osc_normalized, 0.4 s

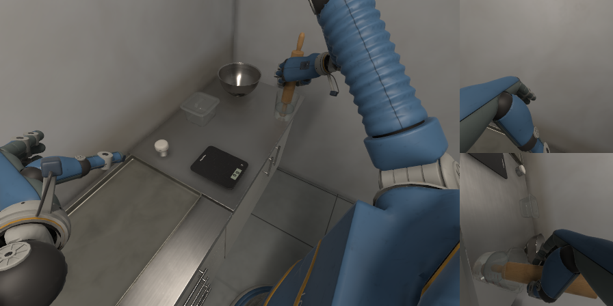R 479 -904 203, 25 -63 -73, 93 37 0, 48, tips 26 36 198, 37 109 200, 7 111 200, -22 105 194. L 700 15 444, 37 -79 -49, -92 -37 -11, 154, tips 26 17 196, 37 -167 199, 7 -168 200, -22 -169 194. Camera 246 127 828, 31 -57 -76, -86 -51 3

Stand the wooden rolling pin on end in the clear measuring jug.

[0.002, -0.004, -0.022, 0.005, 0.003, -0.001, 0.57, 0.000, 0.000, 0.000, 0.000, 0.000, 0.000, 0.000, 0.000, 0.000, 0.000, 0.000, 0.000, -0.001, 0.004, 0.001, 0.000, 0.000, 0.000, -1.00, 0.000, 0.000, 0.000, 0.000, 0.000, 0.000, 0.000, 0.000, 0.000, 0.000, 0.000, 0.000]
